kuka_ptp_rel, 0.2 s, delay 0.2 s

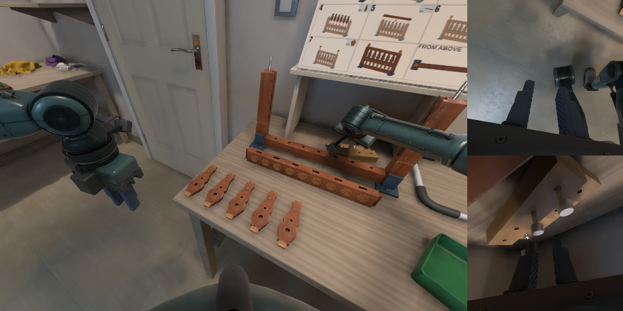R joints 83 47 -93 72 40 -70 -88, 657 -441 69, 51 -52 -68, 77 63 10, 18. L joints 113 61 -105 128 102 -88 -133, 346 226 133, -1 0 -100, -32 -95 1, 28. Torso joints 255. Base. Head 0 40. Camera 114 0 452, 77 0 -64, 0 -100 0

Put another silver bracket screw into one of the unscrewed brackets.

R: PTP_REL {A1 0.08, A2 -0.03, A3 0.16, A4 -0.20, A5 0.51, A6 -0.18, A7 -0.50}
